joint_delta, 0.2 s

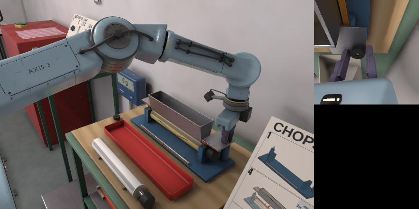R joints 0 72 -41 48 18 84 20, 739 -166 116, 0 0 -100, 97 25 0, 35. Torso joints 579. Base. Camera 213 -495 533, 53 69 -49, 79 -61 1

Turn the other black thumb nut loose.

R495517446490542526740500
